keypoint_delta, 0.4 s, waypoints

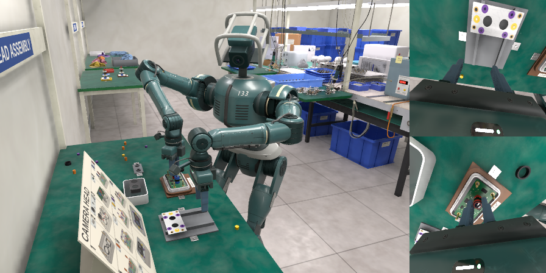R -124 577 1114, 0 100 0, 40 0 91, 19. L -11 539 835, 2 100 0, -25 1 97, 63. Base. Camera 1434, 0 36 93, 100 0 0

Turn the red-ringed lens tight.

R500501500494500486506500514 L500500500500500500500500500 B500500500
